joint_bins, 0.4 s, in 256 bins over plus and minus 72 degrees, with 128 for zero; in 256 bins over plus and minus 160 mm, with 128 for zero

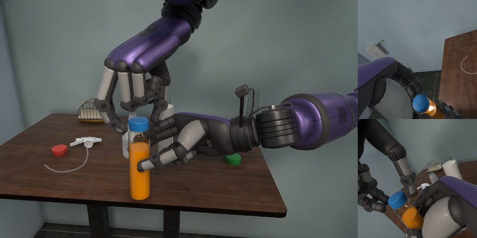R joints 38 -10 -79 75 -31 -52 146, 680 432 115, 31 85 -42, 94 -35 0, 46, tips 27 45 218, 42 117 219, 11 118 219, -18 75 98, -39 73 89. L joints 96 46 -107 112 67 -107 147, 683 440 221, 0 0 -100, -15 -99 0, 68, tips 26 -35 217, 41 -129 219, 11 -129 219, -17 -70 116, -37 -68 104. Torso joints 491. Camera 172 771 451, 69 -63 -36, -67 -74 2

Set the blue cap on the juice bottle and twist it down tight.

128 128 128 128 128 128 128 48 128 128 128 128 128 128 128 128 128 128 128 128 128 128 128 128 128 128 128 128 128 128 84 128 123 128 128 133 128 128 134 128 128 128 128 128 128 128 128
